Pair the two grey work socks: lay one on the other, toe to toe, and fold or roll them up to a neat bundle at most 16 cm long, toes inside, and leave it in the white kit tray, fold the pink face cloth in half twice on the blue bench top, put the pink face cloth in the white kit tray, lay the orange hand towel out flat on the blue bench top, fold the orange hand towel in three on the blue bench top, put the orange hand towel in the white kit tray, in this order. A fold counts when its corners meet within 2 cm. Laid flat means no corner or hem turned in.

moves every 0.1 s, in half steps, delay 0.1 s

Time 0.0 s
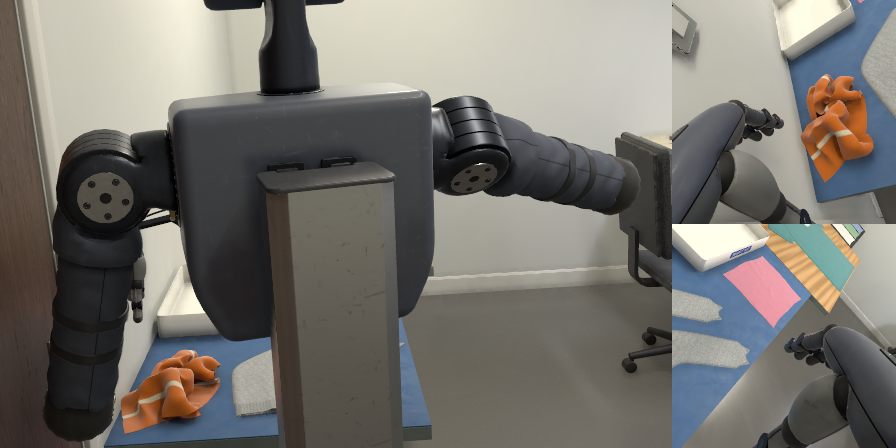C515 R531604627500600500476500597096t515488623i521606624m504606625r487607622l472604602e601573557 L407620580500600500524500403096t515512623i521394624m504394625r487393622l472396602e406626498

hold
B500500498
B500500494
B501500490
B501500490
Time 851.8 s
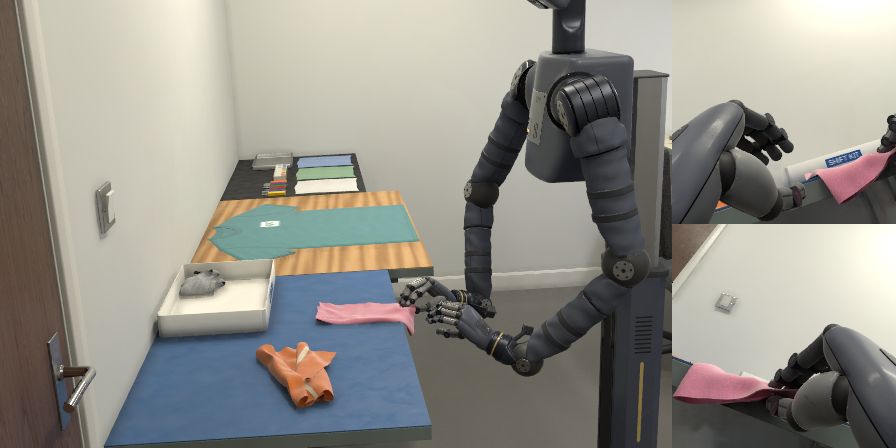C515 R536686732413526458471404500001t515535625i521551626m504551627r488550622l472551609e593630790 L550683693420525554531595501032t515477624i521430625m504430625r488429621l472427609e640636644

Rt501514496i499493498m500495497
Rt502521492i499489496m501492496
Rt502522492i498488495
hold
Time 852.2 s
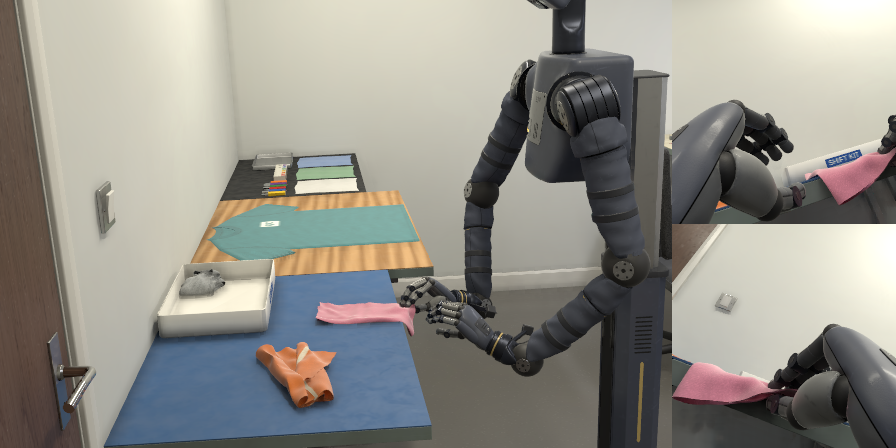C515 R536686732413526458471404500000t515535625i522550626m504551626r488547622l472549609e593630790 L550683693420525554531595501032t515477624i521430625m504430625r488429621l472427609e640636644

hold
hold
L492510514498496503500t500504500i500496500m500496500r500496500l500497500
L483520525495492504500t500507500i500493500m500493500r500493500l500493500
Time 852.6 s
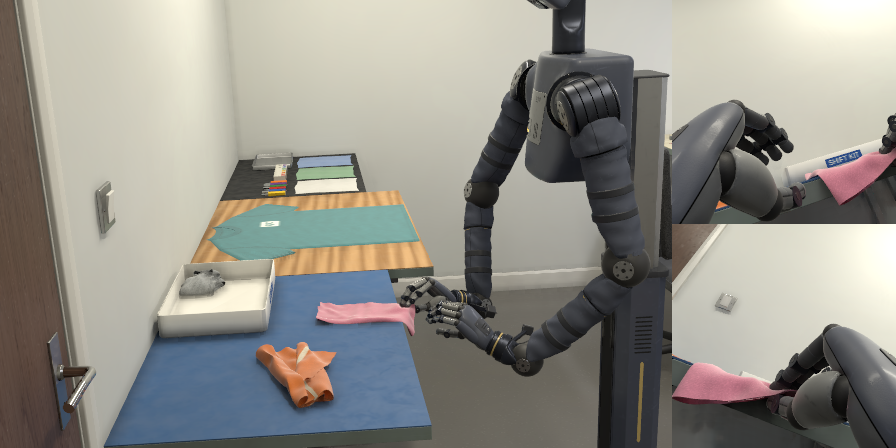C515 R536686732413526458471404500000t515536625i519550625m505551627r488547622l472549609e593630790 L550683694420525554530595501032t515477624i521430625m504430625r488429621l472427609e639637646

L479524532495490504500
L478526534497488505500
L478526534497488505500
L479524532495490504500
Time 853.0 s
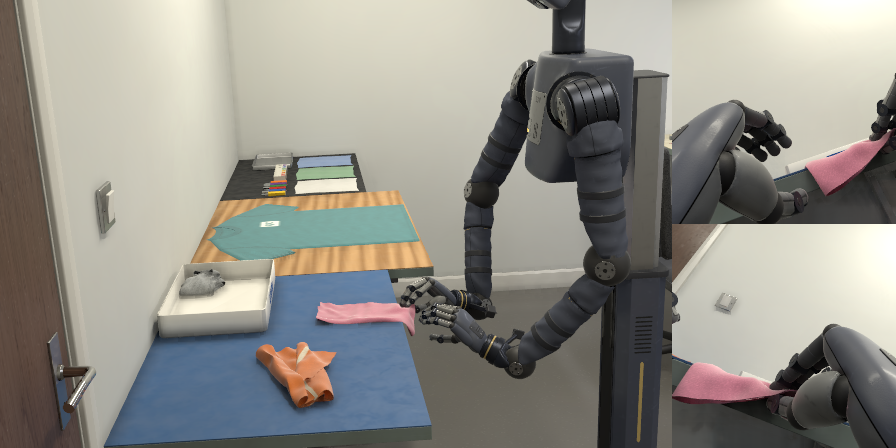C515 R536686732413526458471404500000t515536625i519550625m505551627r488547622l472549609e593630790 L545689700414523546526596501045t515483624i521423625m504423625r488422621l472420609e629639657

L480518526496492502500
L480510518499496502500e452498518
L481506512e461498507
L483504509e469498505
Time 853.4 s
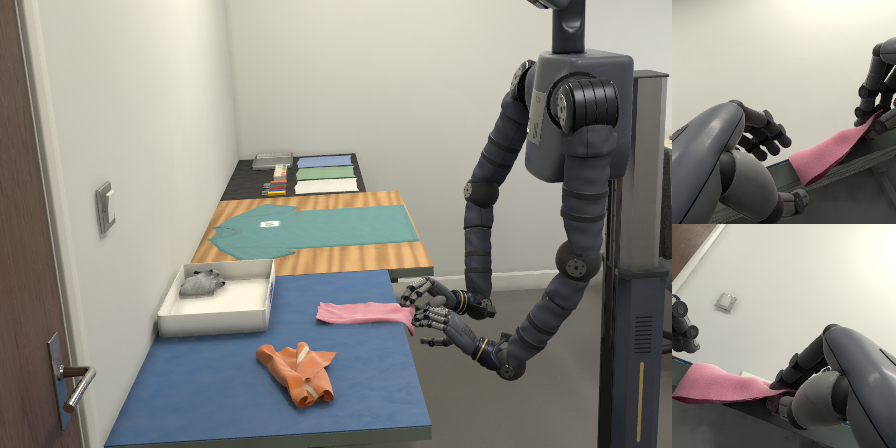C515 R536686732413526458471404500000t515536625i519550625m505551627r488547622l472549609e593630790 L540692705412522542524597501046t515483624i521423625m504423625r488422621l472420609e618639662

L482502510
R500500500 L482502510
L481502512
L482504510
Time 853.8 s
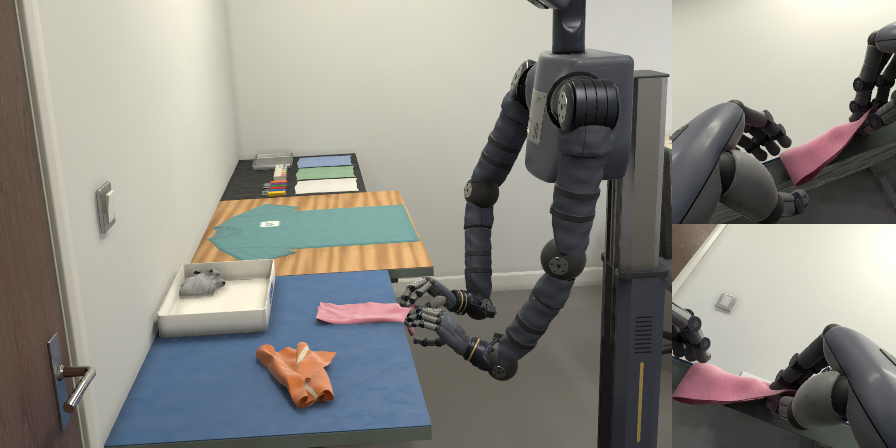C515 R536686732413526458471404500000t515536625i519550625m505551627r488547622l472549609e593630790 L537692708412522542524597501046t515483624i521423625m504423625r488422621l472420609e611637665

L484502507
L488502505498500499500
Lm500502500
hold
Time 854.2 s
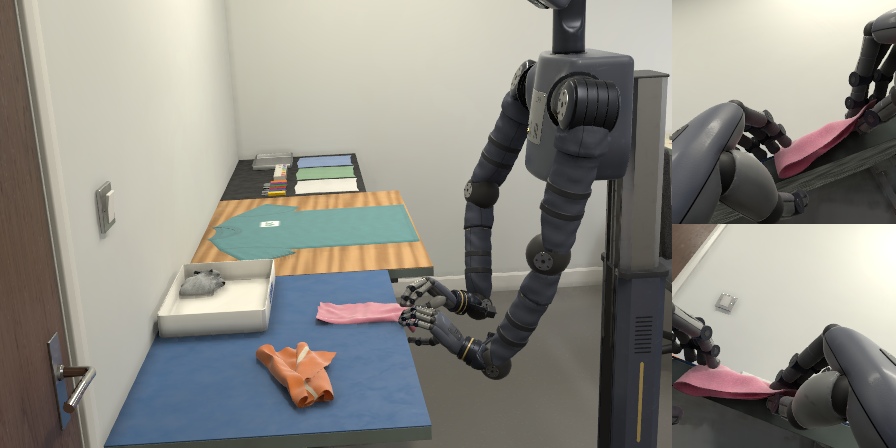C515 R536686732413526458471404500000t515536625i519550625m505551627r488547622l472549609e593630790 L534692709412522542524597500047t515483624i521422625m504421625r488422621l472420609e606636667

L500502500m500503500
hold
Lm500504500
Lr500501500
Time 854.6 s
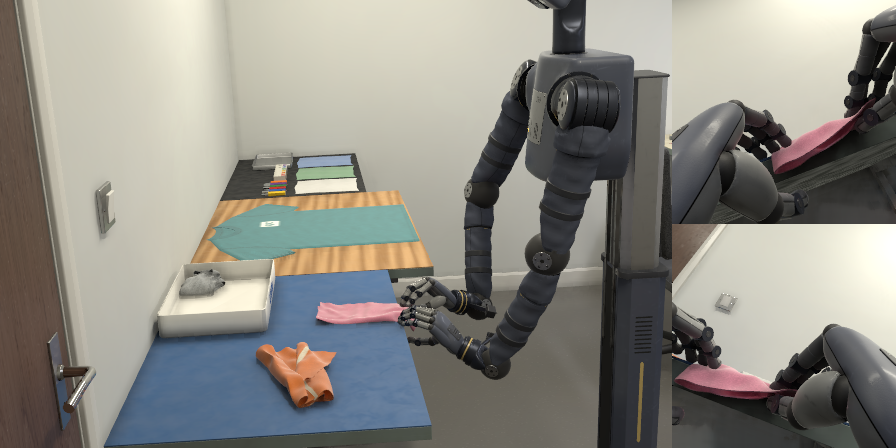C515 R536686732413526458471404500000t515536625i519550625m505551627r488547622l472549609e593630790 L534692709412522542524597500047t515484624i521422625m504421626r488422621l472420609e606636667

hold
Lm500505499
Lr500502501
hold
L498496499500500496500m500505499
L500486500501500494500m500506499r500501500e565516457
L505480499501500494500e559512455
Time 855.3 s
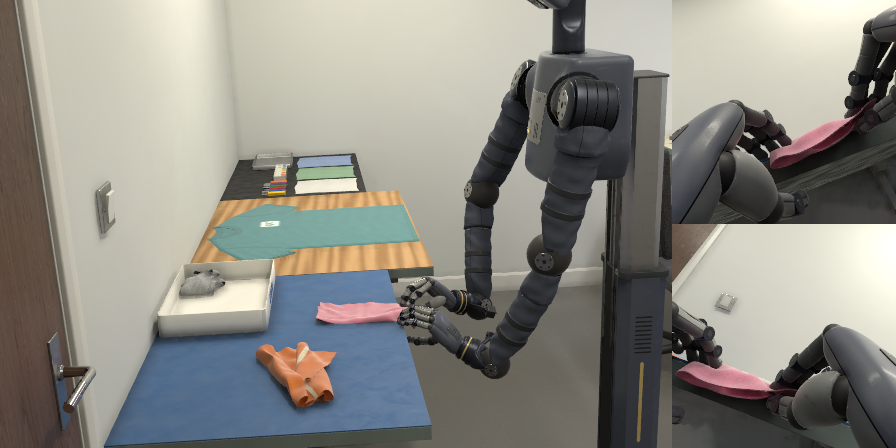C515 R536686732413526458471404500000t515536625i519550625m505551627r488547622l472549609e593630790 L533692709412523542525597500046t515484624i521422625m504423625r488423622l472420609e613638663

L507480500m500501500r500499499e545506466
L506480501501500498500m500497500e535504476
L506482501m500496501e529502482
L506482501e526500487
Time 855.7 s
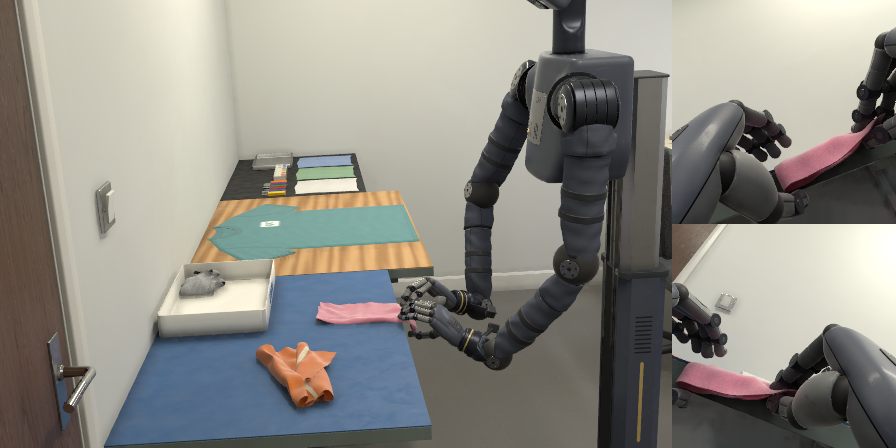C515 R536686732413526458471404500000t515536625i519550625m505551627r488547622l472549609e593630790 L534687709413525542528596501045t515484624i521422625m504425625r488423621l472420609e621639657

Re492496498 L507482500e523498488
L506480501
L503482502
L502490501
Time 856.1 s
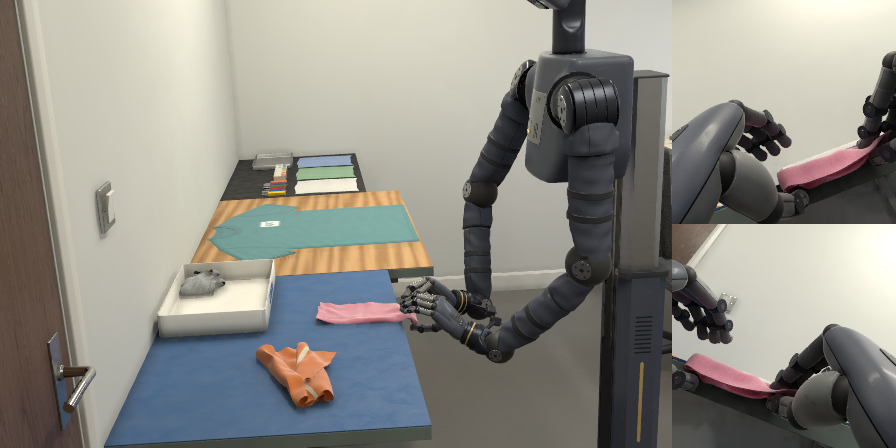C515 R536686732413526458471404500000t515536625i519550625m505551627r488547622l472549609e592629789 L536683710413525542528596501046t515484624i521422625m504423626r488422621l472420609e626639655

L500496500
hold
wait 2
L500502500t500495500i500504500m500506500r500505500l500506500
L500506500
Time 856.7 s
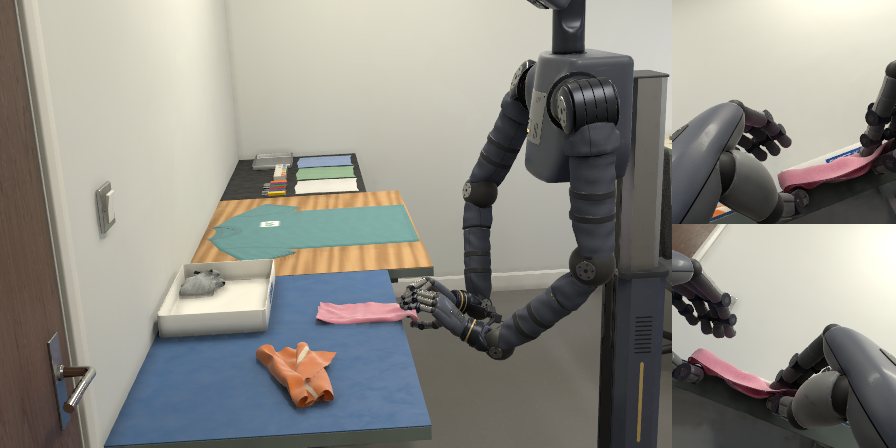C515 R536686732413526458471404500000t515536625i519550625m505551627r488547622l472549609e592629789 L536682710413525542528596501046t515484624i521423625m504423626r488422621l472420609e626639655

L500506500t500495500i500505500m500506500r500505500
L502504501t500496500i500504500m500506500r500505500l500505500
L502504501t500496500i500504500m500506500r500505500l500505500
L502506501t500496500i500504500m500506500r500505500l500505500
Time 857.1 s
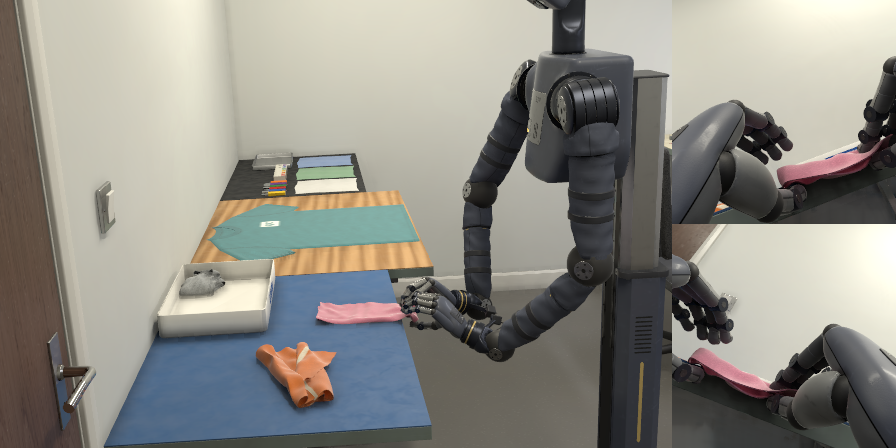C515 R536686732413526458471404500000t515536625i519550625m505551627r488547622l472549609e592629789 L536684710413525542528596501033t515478625i521428625m504431626r488429621l472428609e625639655

L502506501t500495500i500504500m500506500r500505500l500505500
L502506501t500495500i500504500m500506500r500505500l500505500
L500506500t500495500i500504500m500506500r500505500l500505500
L500504500t500495500i500504501m500506500r500505500l500505500
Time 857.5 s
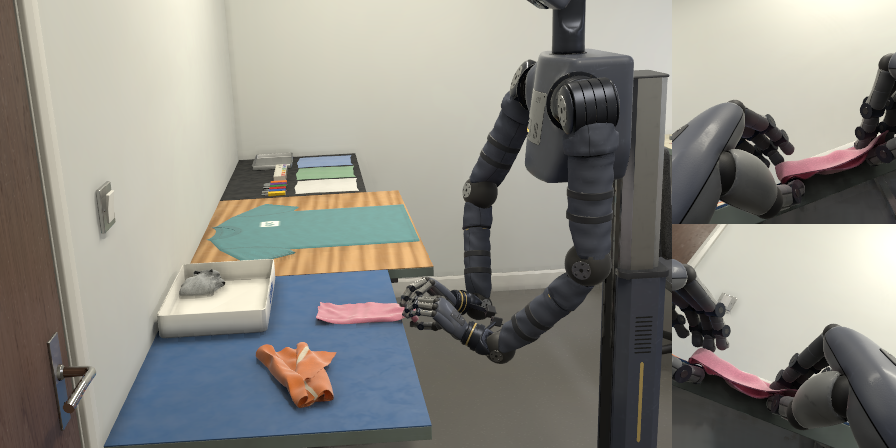C515 R536686732413526458471404500000t515536625i519550625m505551627r488547622l472549609e592629789 L536685710413525542528596501022t515473625i521433625m504439626r488435621l472434609e624639656

L500504500t500495499i500504500m500506499r500505500l500505500
L502506501t500495500i500505500m500506500r500505500l500505500
L502506501t500495500i500507500m500506500r500505500l500505500
L500504500m500505500r500505500l501505500
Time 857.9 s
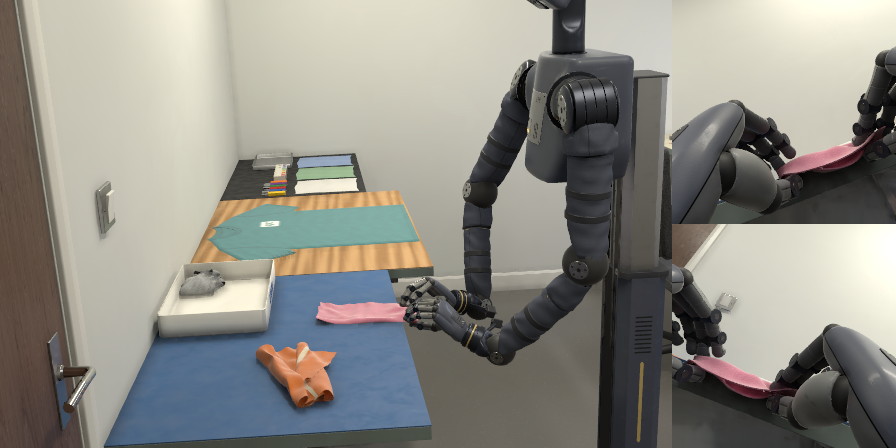C515 R536686732413526458471404500000t515536625i519550625m505551627r488547622l472549609e592629789 L536686710413525542528596501010t515467624i521438625m504445626r488441622l472440609e623639657

L500504500t500495500i500506500m500506499r500505500l501505500
L503506499t500494499i500507499m500506499r500505500l500505500
L503506499i500507499r500505500l500505500
L500506500t500493499i500507499r500505500l500505500
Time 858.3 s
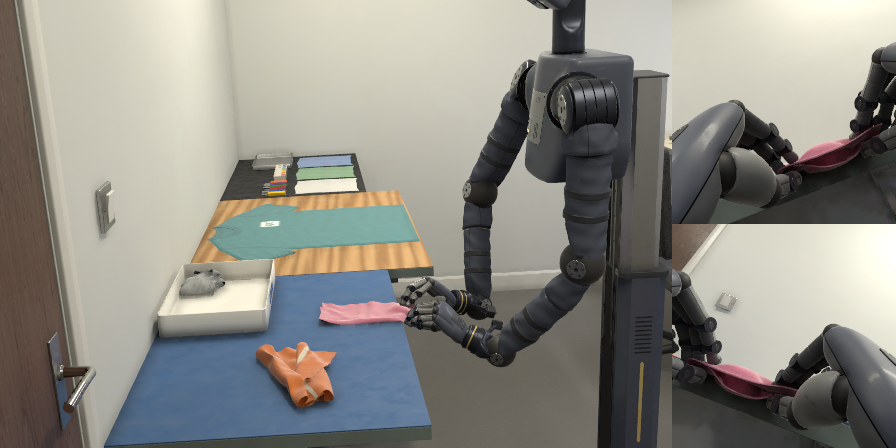C515 R536686732413526458471404500000t515536625i519550625m505551627r488547622l472549609e592629789 L537687710413525542528596501002t515465625i521445626m504450626r488448622l472446609e622639658

Lt500498499i500506499r500505500l500504500
L500500500i499506499
Lt500492498i499504499m501504498
R500500500 Lt501484495i499506497m501505497
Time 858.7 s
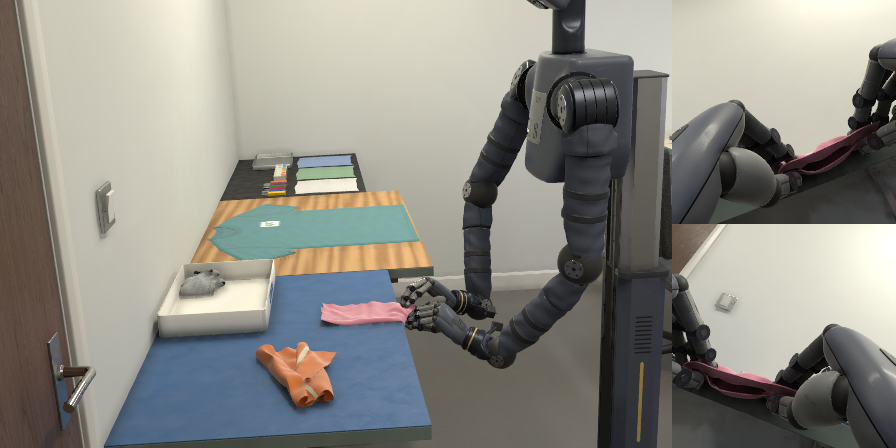C515 R536686732413526458471404500000t515536625i519550625m505551627r488547622l472549609e592629789 L537688710413525542528596501001t515466625i521449626m504451626r488453622l472451609e622639658

Lt502478493i499508496m501507497
Lt502478492
Li499510496
Lm500508496
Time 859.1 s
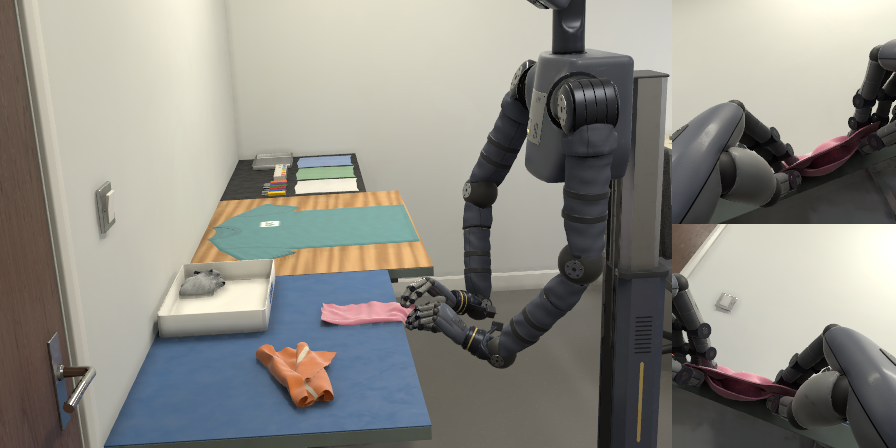C515 R536686732413526458471404500000t515536625i519550625m505551627r488547622l472549609e592629789 L537688710413525542528596501000t515464625i522449626m503450627r488453622l472451609e622639658

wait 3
Le506498510
Le510498518
Le511498520
Le511498520
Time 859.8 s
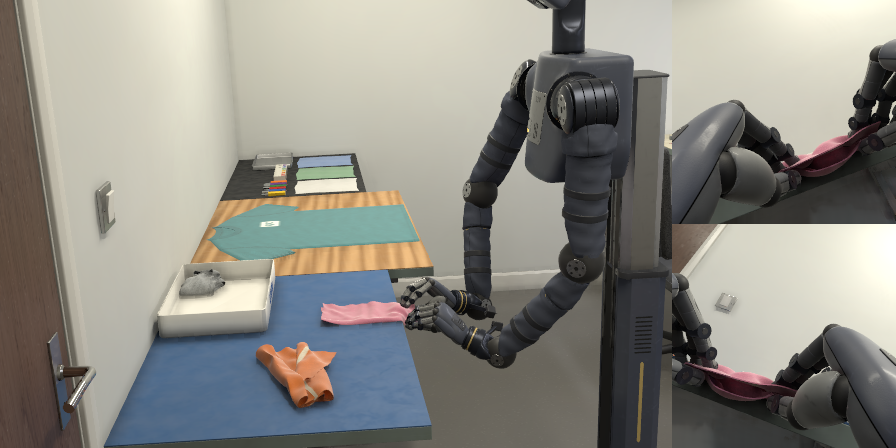C515 R536686732413526458471404500000t515536625i519550625m505551627r488547622l472549609e592629789 L537688710413525542528596501000t515464625i522449626m503450627r488453622l472451609e623639661

R497494501501500494500 L497494501500500496500
R496486500501498487500 L496484500499500486500e553496501
R493476500500498479500 L493472500500498477500e576492493
R492468502503498471500 L491462499499498469500e579490488
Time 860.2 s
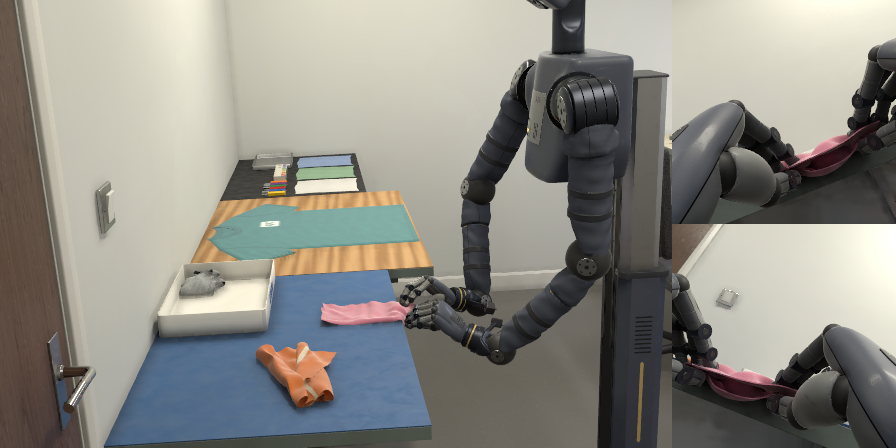C515 R535685732415531457466406500000t515536625i519550625m505551627r488547622l472549609e590627793 L536686710414529542533595501000t515464625i522449626m503450627r488453622l472451609e629638662

R487464502501498466500 L488458500500500465500
R483466502501498463500 L482460499501498463500
R479468500501500463500 L479464500502498462500
R477468500501500463500 L479468500502500462500
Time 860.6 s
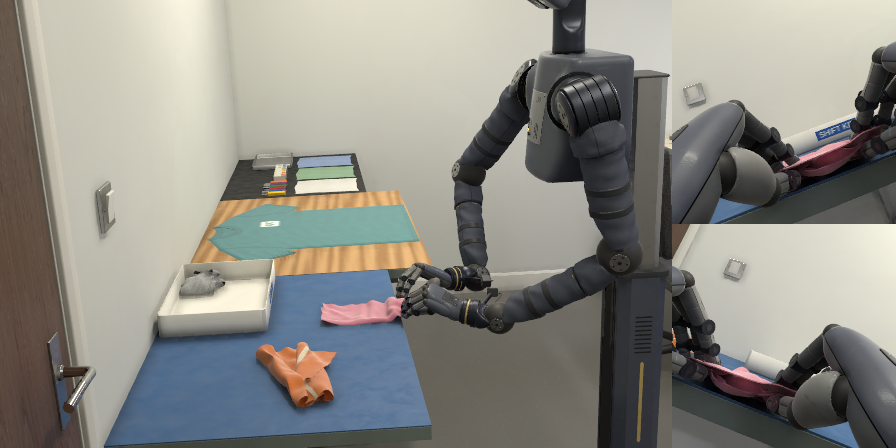C515 R532678732427554457441419498000t515535625i519550625m505550627r488547622l472549609e585615810 L533678710426553541559581501000t515463625i522449626m503450627r488453622l472451609e645635660

R477468500502500462500 L479470500502500462500
R477468500502500462500 L478470501501500463500
R476470502501500463500e477450531 L476470502499500462500
R471470502501500463500e471448525 L471472502500500461500e472508504
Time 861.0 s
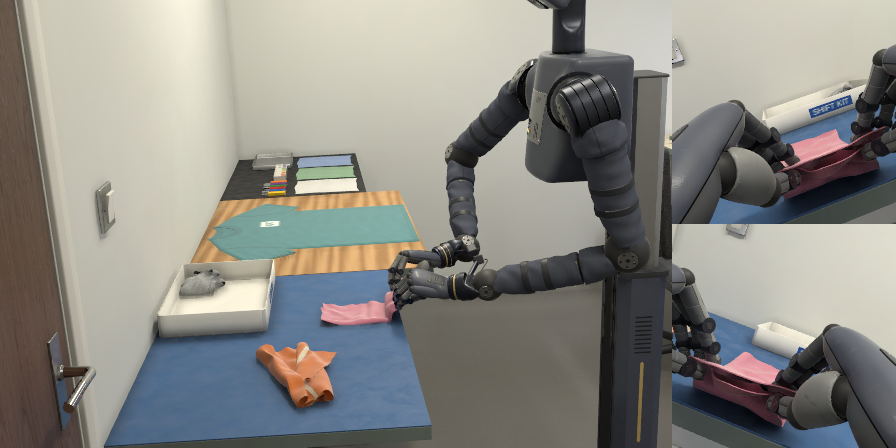C515 R528672732446573458420439498000t515535625i519550625m505550627r488547622l472549609e582605818 L529672710444572542579561502000t515463625i522449626m503450627r488453622l472451609e646635662

R469472501502500462500e470450520 L468472500502500462500e451514485
R466474499500500461500e469448514 L466474499502500462500e434518475
R465474500500500461500e463444508 L465476500500500461500e419516469
R464476502502500462500e457440503 L464476502499500462500e405512465
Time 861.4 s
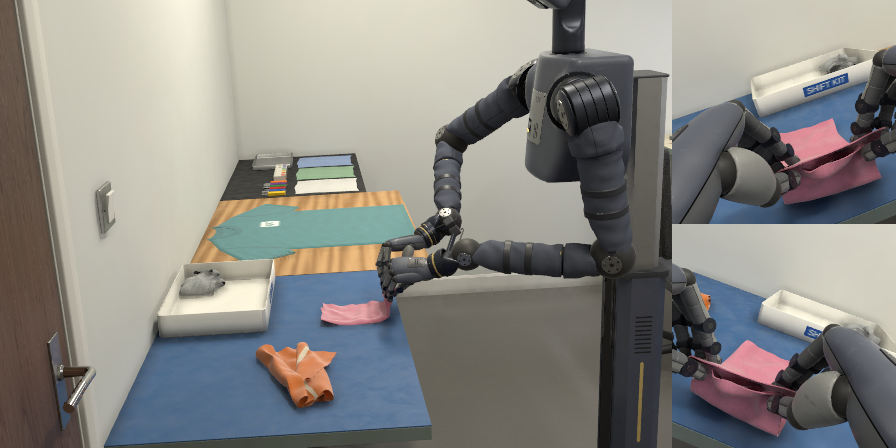C515 R522666732469585458406465498000t515535625i519550625m505550627r488547622l472549609e574593822 L522666710467584543594535503000t515463625i522449626m503450627r488453622l472451609e632638657

R460480502502500462500e451436492 L460480502499500462500e392504462
R455484502502500462500e446432482 L455486502500500461500e382496464
R448494502502500462500e441430470 L449494500502502462500e376486467
R441504502502500462500 L440502500501502463500e374474470
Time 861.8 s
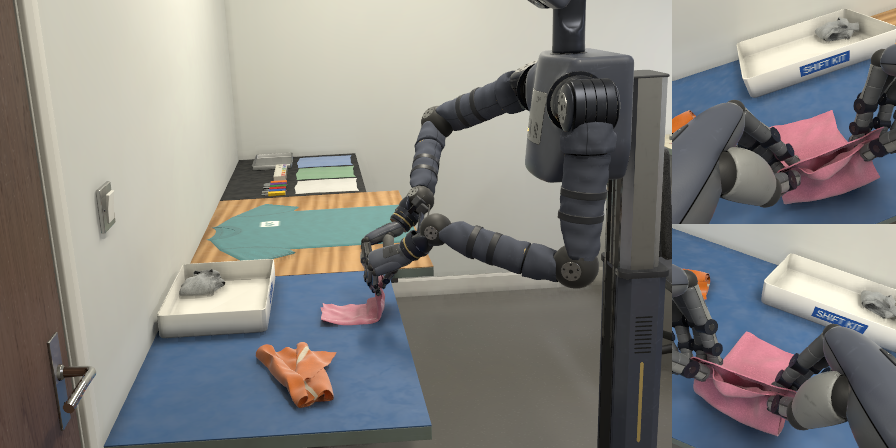C515 R514663733495591459400493497000t515535625i519550625m505550626r488547622l472549609e563579818 L514663711492590543600507503000t515463625i522449626m503450627r488453622l472451609e607638650

R439512501501500466500 L440512500500500468500e383464473
R443520502502502473500 L444522500500500472500e400460476
R451530504501502478500e457476438 L449530500501500478500e415460483
R457534503501500482500e466490439 L453532500501500482500e425460489
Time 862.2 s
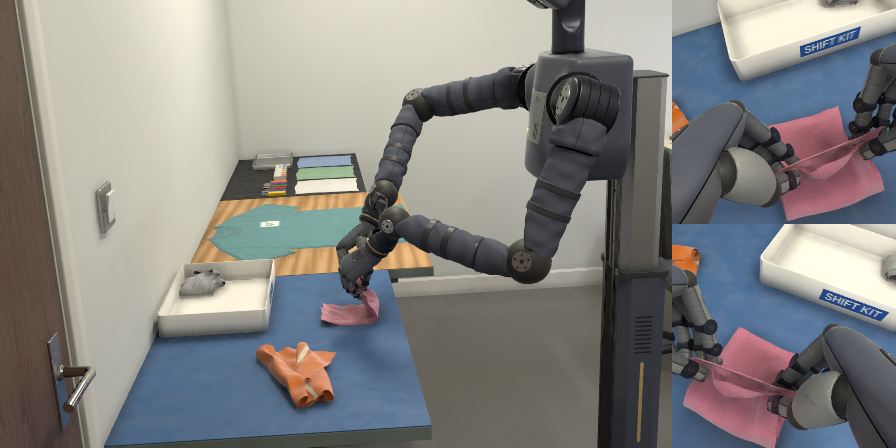C515 R502667733516590459401516497000t515535625i519550625m505550626r488547622l472549609e551569805 L502667711514589543599483502000t515463625i522449626m503450627r488453622l472451609e584629645

R461532503502500485500e468492435 L459532499499500486500e440466500
R464528502501502487500e477502445 L463530497500500488500e457474514
R465526500502502489500 L466528499501500491500e465478524
R468528500501500491500 L467528501501500491500
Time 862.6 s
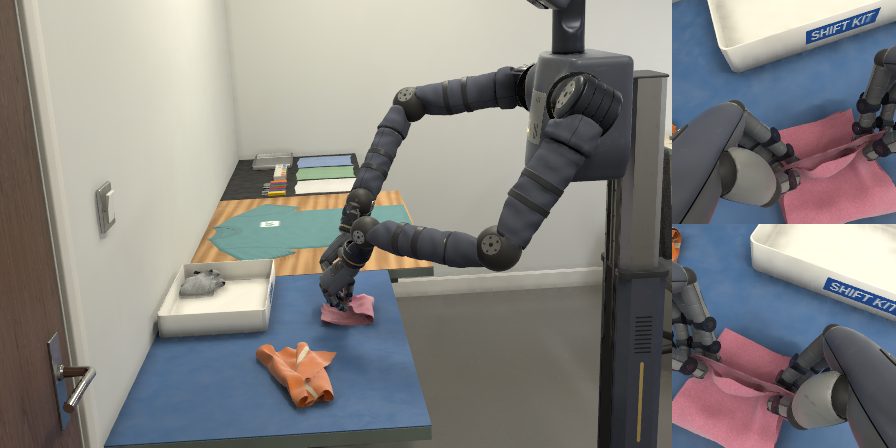C515 R493673733526588460404527498000t515535625i519550625m505550626r488547622l472549609e546570793 L493674711524587544596472502000t515463625i522448626m503450627r488453622l472451609e573623647

R472528500501500491500 L469526501501500491500
R476524502500500493500 L472520500499500495500
R481514501 L479514500
R491506499 L491506499
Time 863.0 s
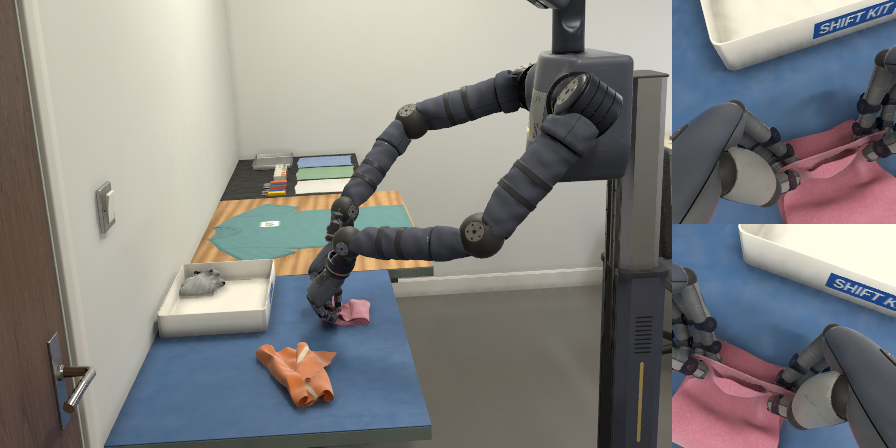C515 R487679733531586460406533497000t515535625i519550625m505550626r488547622l472549609e548581790 L487679711529585543594467502000t515463625i522448626m503450627r488453622l472451609e567618653

hold
hold
hold
Lt502480493i498510496
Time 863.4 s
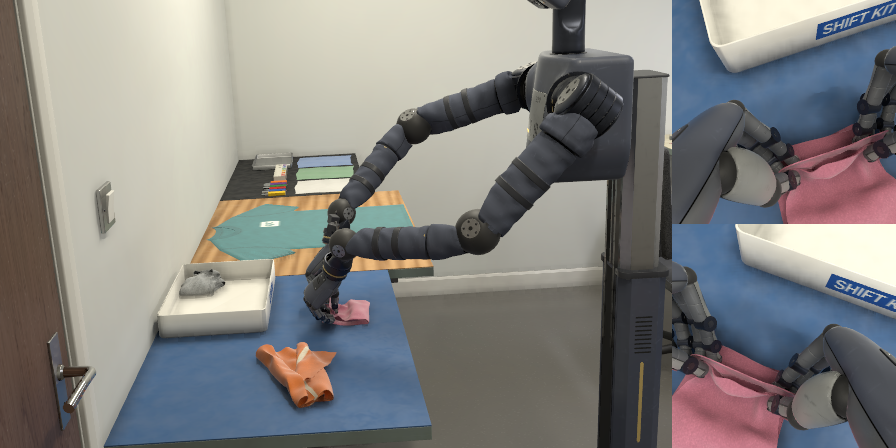C515 R487679733531586460405533498000t515535625i519550625m505550626r488547622l472549609e548582790 L486679711528586543595468502000t515463625i522448626m503450627r488453622l472451609e567618653

Rt502514495i501496498m499499498r499506501l499505501 Lt501488496i499503498m501501498r499494501l499495501
Rt501500498i502511502m499510499r499513501l498513501 Lt500502499i499492500m501490499r499487501l499486501
Rt500490499i502517500m500518499r499521500l500519500 Lt500511500i500484500m501484499r500479500l500479501
Rt500486499i501517500r500516499l500516500 Lt500515500i500484500m500486499l501484499
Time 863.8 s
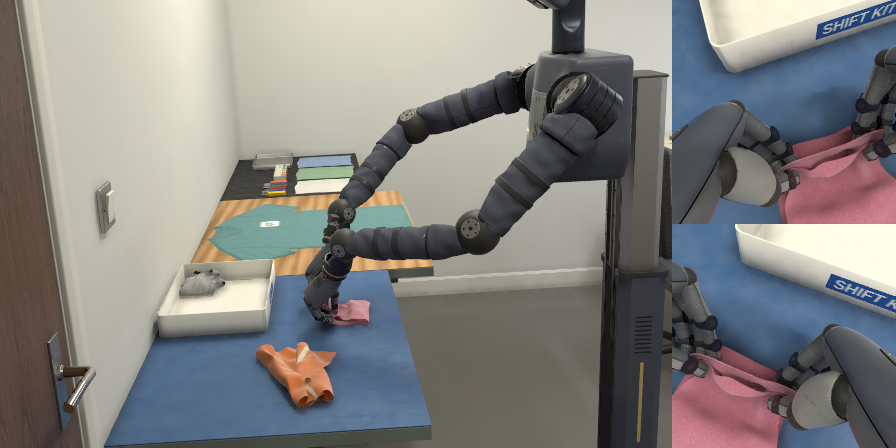C515 R487679733531586460405532498003t515537624i521555626m504555625r487555622l471557610e548582790 L486679711528586543595468502003t515463624i521444626m504445626r487445622l471443610e567618653

Rt500488501i500512499m500512500r501510499l501508499 Lm500488499l501493499
Rt500495500i500505500m500505500r501505500l501506499 Lt500505500r500495500l501496499
Rm500502500 Li500499500m500497500r500498500
Rr500501500
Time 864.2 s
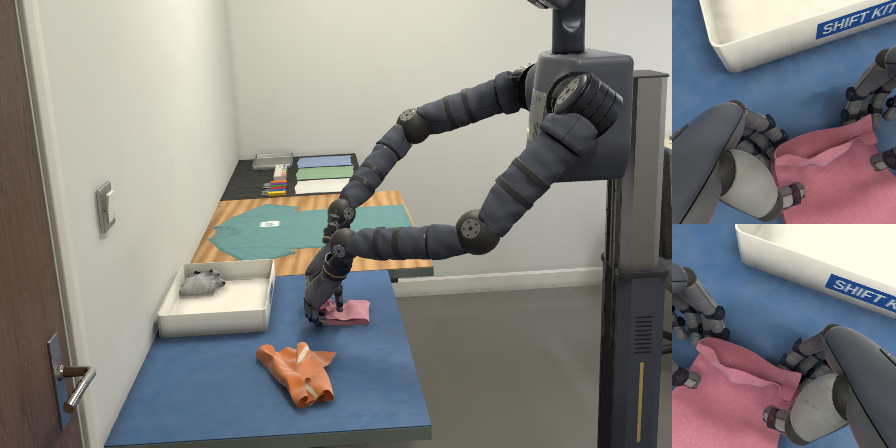C515 R487679733531586460405532498031t515524624i521570626m504570625r487569622l472570609e548582790 L486679711528586543595468502031t515476624i521430626m504431625r487431622l472430609e567618653

Rl500501500
hold
hold
R498496511 L497494489
R494492522 L494490478
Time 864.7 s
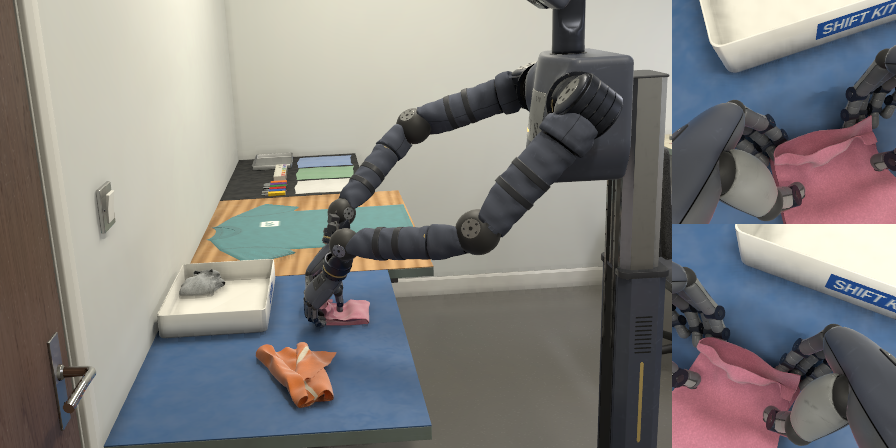C515 R487679734531586460405532497031t515524624i521569626m504570625r487570622l472572609e548582791 L486679710528586543595468502030t515476624i521430626m504431625r487430622l473429609e567618653

R493488528 L493488473
R494484529501500503500 L496484472501500503500
R496476535501500510500e502468532 L498474468498500511500
R498468538502500517500 L501468463495500516500
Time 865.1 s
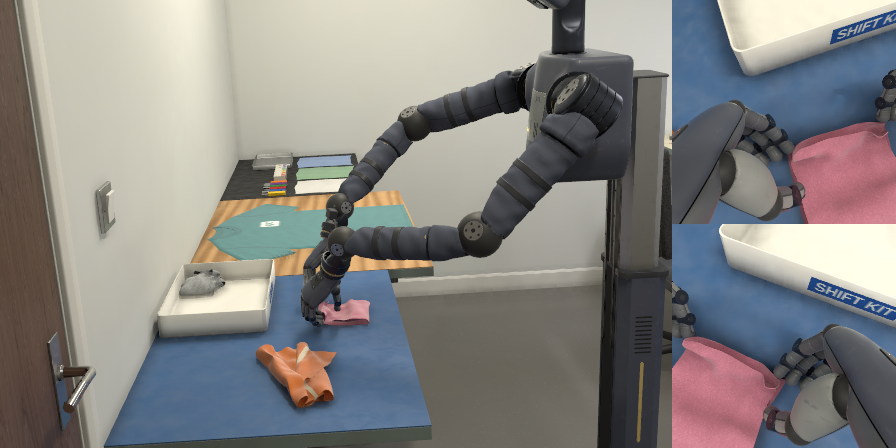C515 R485675741528588460404529498031t515524624i521569626m504570625r487570622l472572609e549578796 L485675704525587543596471502030t515476624i521430626m504431625r487430622l473429609e568619647

R502464532501500519500 L507466469496500519500
R507464523502500517500e503452530 L509466480497500517500
R510466518503500515500e512464535 L511466485497502517500
R515468514503500515500e522486545 L512466488494502518500
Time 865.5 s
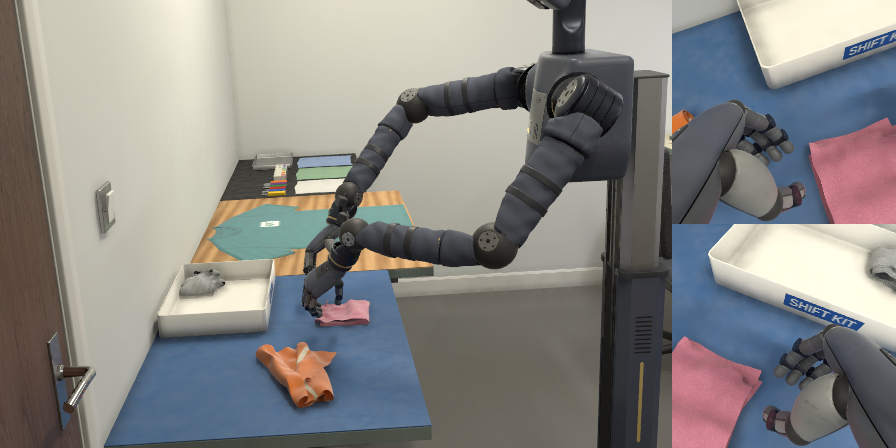C515 R486668747515591462401516498031t515524624i521569626m504570625r487570622l472572609e550568803 L486667698513591540599484503030t515476624i521430626m504431625r487430622l473429609e574622639

R516466509503500518500e537512559 L514464492494500518500
R516464509505500519500e545528561 L518464497496500519500
R513462510505498519500e547526555 L518464497496500519500
R511464509503498518500e539518544 L516466496495500516500
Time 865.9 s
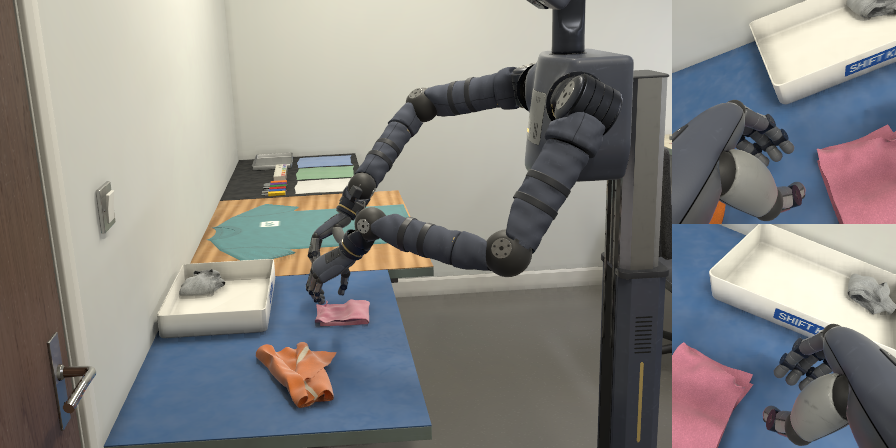C515 R488660749503593465400502498031t515524624i521569626m504570625r487570622l472572609e559572816 L489660697500593536600499503030t515476624i521430626m504431625r487430622l473429609e580625634

R508474507503500515500e528508531 L512474495495500513500
R505488503e512508512 L505488499
hold
R500502500
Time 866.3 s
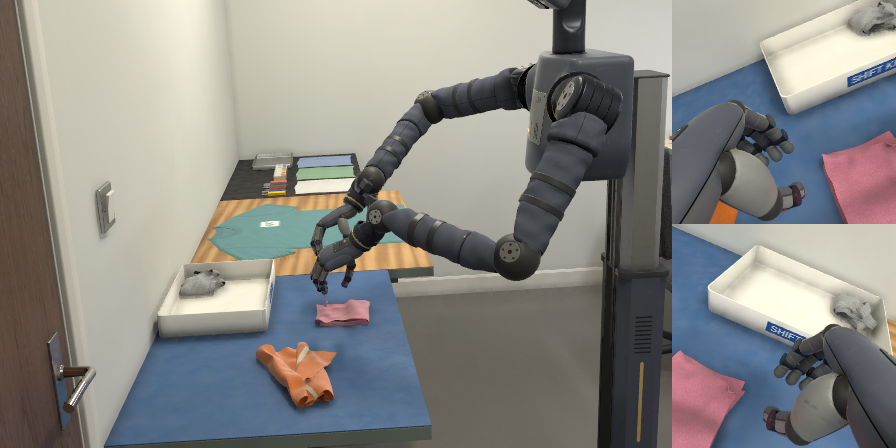C515 R489656750496594466400495498031t515524624i521569626m504570625r487570622l472572609e563574820 L490656696494594534600505503030t515476624i521430626m504431625r487430622l473429609e582625632

hold
R501504494504500498500
R505510484509502493500
R506520474514504487500
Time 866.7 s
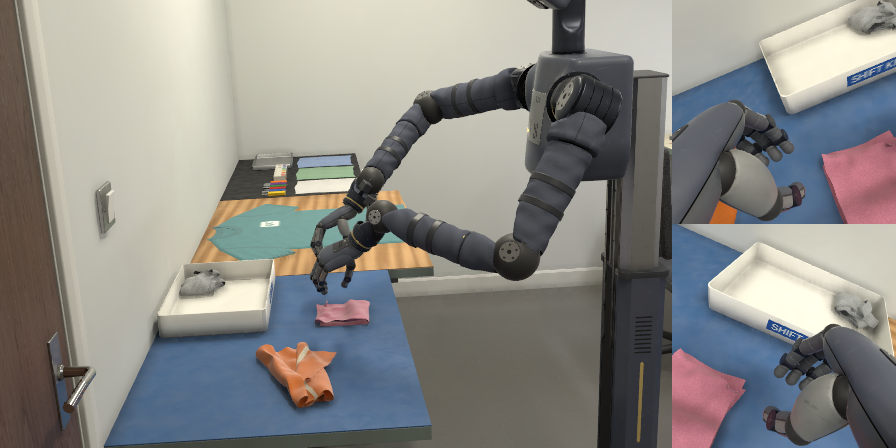C515 R490657749498595468400498498031t515524624i521569626m504570625r487570622l472572609e561574818 L490656696495594534600505503030t515476624i521430626m504431625r487430622l473429609e582625632

R508530463522508483500
R510534455528508479500 L499500497
R511536453529508478500
R509536457527508478500e456500414
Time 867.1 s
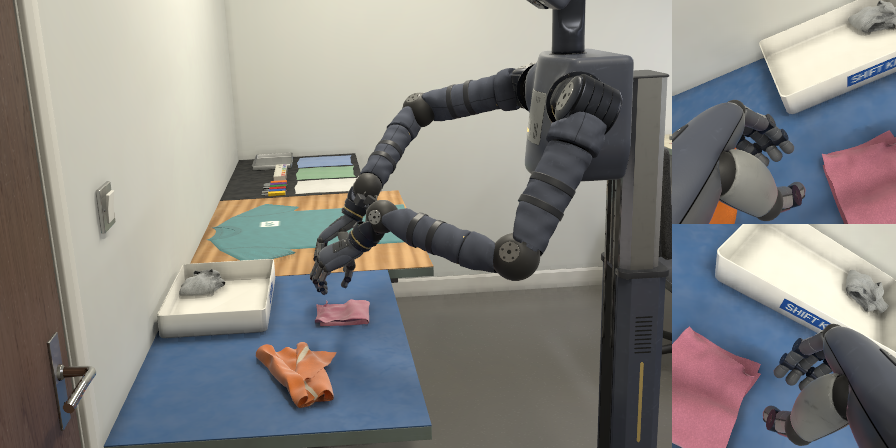C515 R492665740511598486401512505031t515524624i521569626m504570625r487570622l472572609e551574804 L490656696495594534600505503030t515476624i521430626m504431625r487430622l473429609e582625632

R508540463522506483500
R503540471515504490500
R500544479507504495500
R496542486504502498500
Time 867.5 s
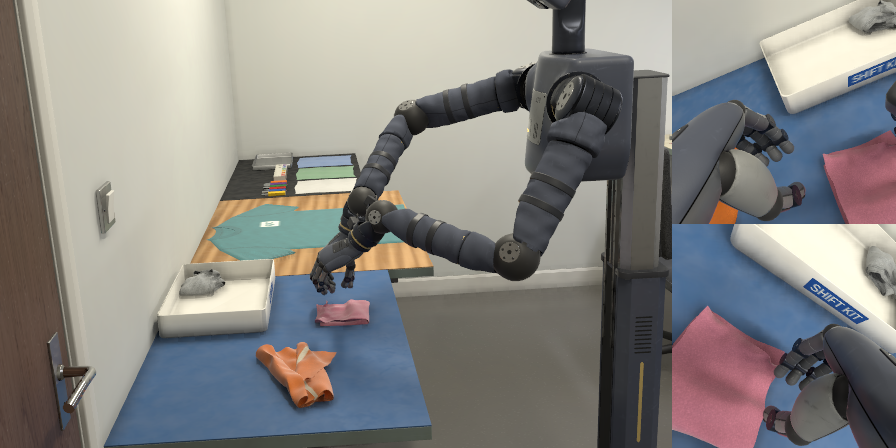C515 R493674734520598497403521511031t515524624i521569626m504570625r487570622l472572609e547578789 L490656696495594534600505503030t515476624i521430626m504431625r487430622l473429609e582625632

R493536491
R491526495
R489514498
R486504501
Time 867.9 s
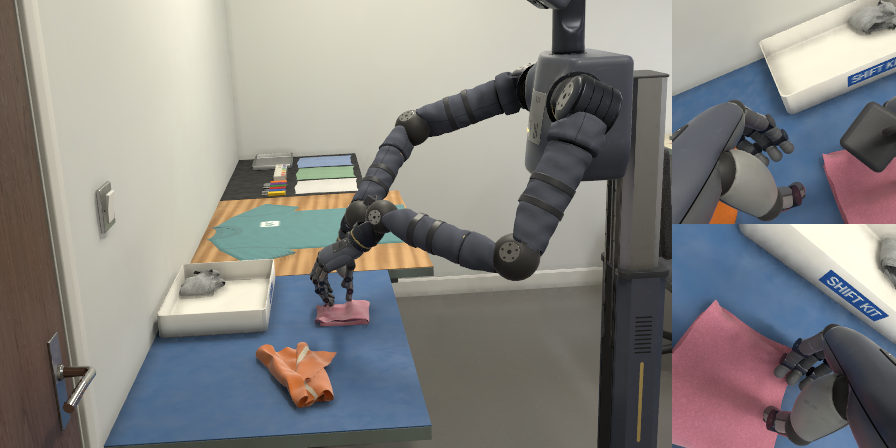C515 R492680733521598498403521511031t515524624i521569626m504570625r487570622l472572609e547583785 L490656696495594534600505503030t515476624i521430626m504431625r487430622l473429609e582625632

R486502501
R486504501
R487506502
R490506501
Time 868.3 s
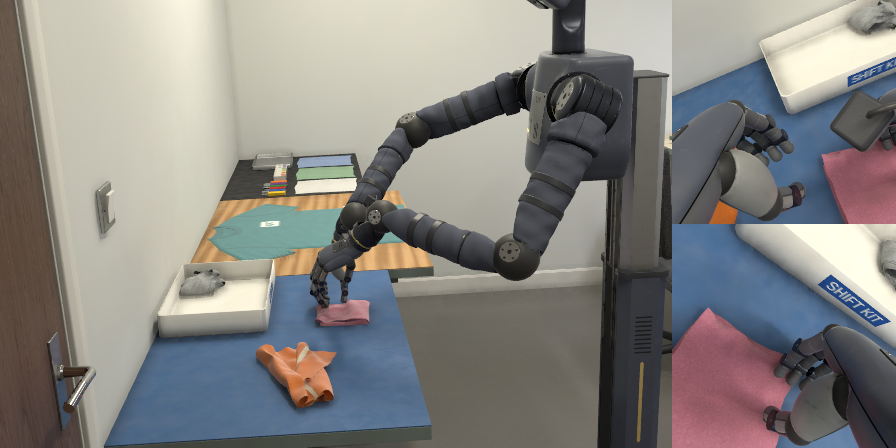C515 R488681733521598498403521511030t515524624i521569626m504570625r487570622l472572609e547584783 L490656696495594534600505503030t515476624i521430626m504431625r487430622l473429609e582625632

R490504501
R492504502
R497504501
hold
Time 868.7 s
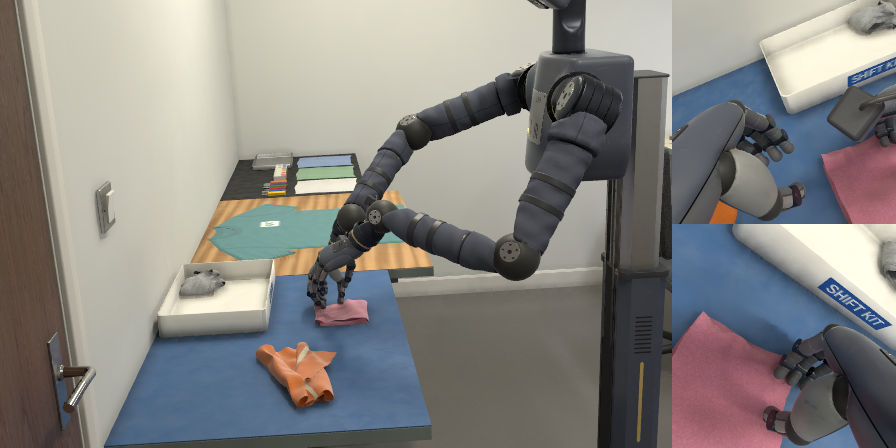C515 R487682733521598498403521511029t515524624i521567625m504569625r487570622l472572609e547585782 L490656696495594534600505503030t515476624i521430626m504431625r487430622l473429609e582625632

Ri500503500
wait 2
Ri500503500
hold
R500504500i500503501
hold
Ri500504501
Rm500501501
hold
Ri500504501m499502501
hold
Ri500504501
Rm500502501
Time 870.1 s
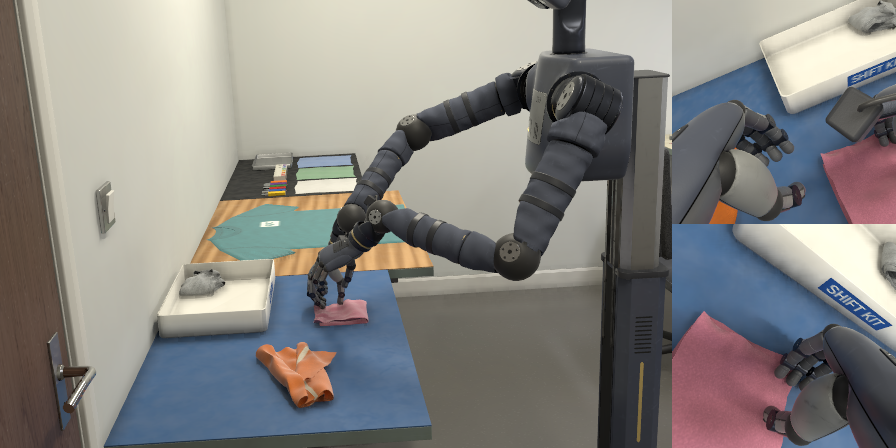C515 R487682733520598498403520511030t515524624i521569625m503569625r487570622l472572609e547585781 L490656696495594534600505503030t515476624i521430626m504431625r487430622l473429609e582625632

R501504503
R500496500
R499488502
R501480503m501501500
R501474503497500501500i500499500m501499499
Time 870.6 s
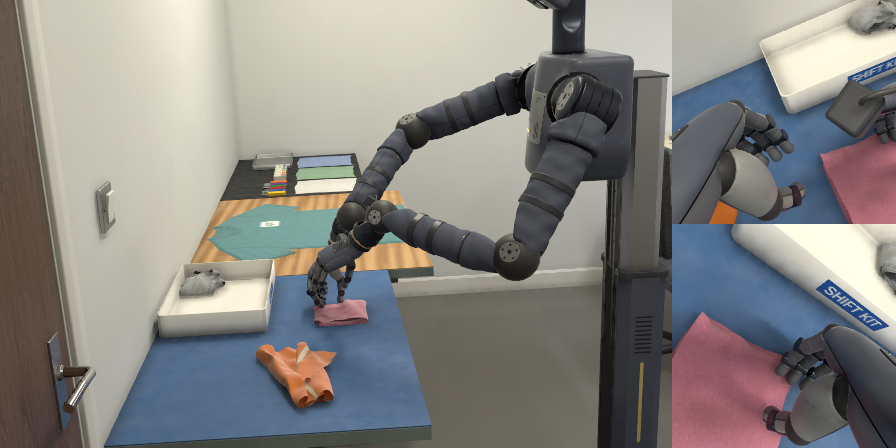C515 R487680734521598498403521511032t515524624i521572626m504571626r487570622l472572609e547584782 L490656696495594534600505503030t515476624i521430626m504431625r487430622l473429609e582625632

R502470508495498504500i500497499
R504468521490496508500
R507464532483494513500
R509460544477492516500
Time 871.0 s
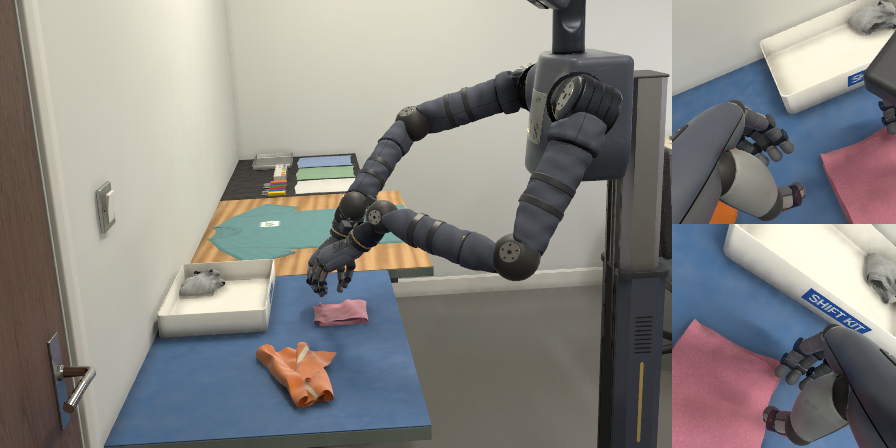C515 R487672737514599491401515507031t515524624i521569625m504570625r487570622l472572609e549579794 L490656696495594534600505503030t515476624i521430626m504431625r487430622l473428609e582625632

R509456552472492521500e542480599
R509454552471492522500
R510458546474492520500
R508466537479494516500
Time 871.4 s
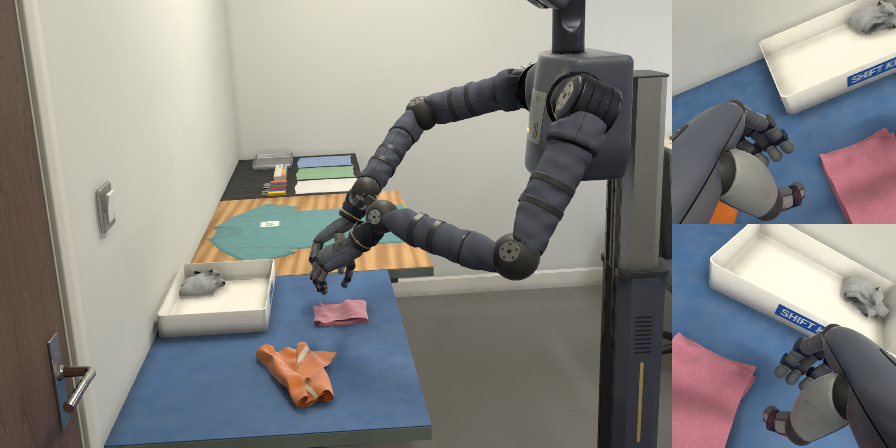C515 R489662747500596472400500500031t515524624i521569625m504570625r487570622l472572609e559576814 L490656696495594534600505503030t515476624i521430626m504431625r487430622l473429609e582625632

R505478524485496510500
R503492511
hold
R501500498500500500500
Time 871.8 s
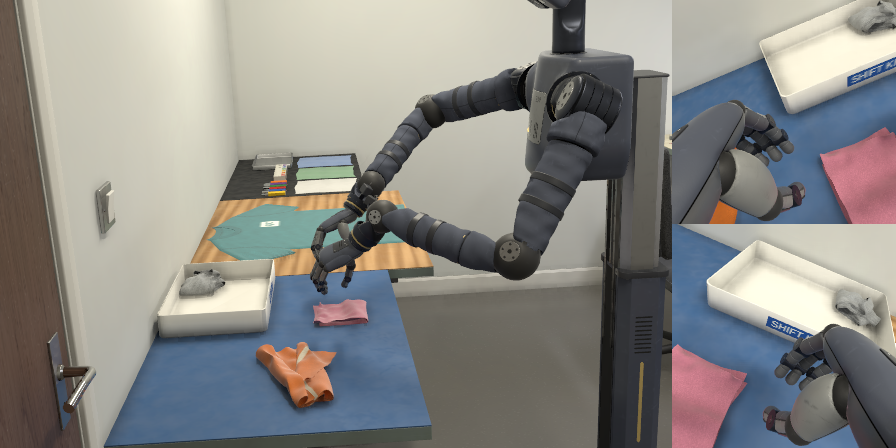C515 R489659751496594465400495498031t515524624i521569625m504570625r487570622l472572609e563576820 L490656696495594534600505503030t515476624i521430626m504431625r487430622l473428609e582625632

hold
R500500500
R499500497502496501500t500492500i500509500m500508500r500509500l500508500 L507498500501502503500t500505500i500495500m500495500r500495500l500495500
R501502491504488500500t500484500i500516500m500516500r500516500l501513501 L519498495501502510500
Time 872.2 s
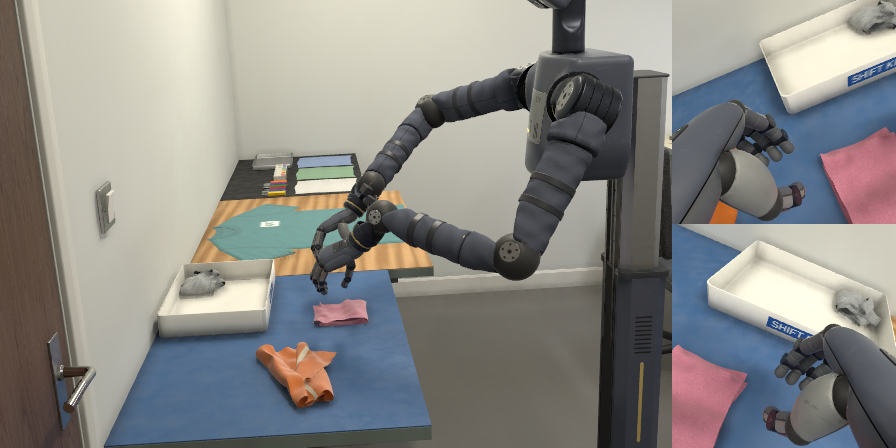C515 R489659750496594466400495497033t515523624i521571625m504571625r487571622l472574609e563576819 L491656696494594534600505503032t515477624i521430626m504430625r487429622l473428609e582625632

R502500485508480502500r500513500 L533498487503500515500
R503498479511472504500r500509500 L545496482502500520500l500498500
R505500475514468504500l500504499 L553496480502500524500
R505500473515466502500l499503499 L558496481503502527500
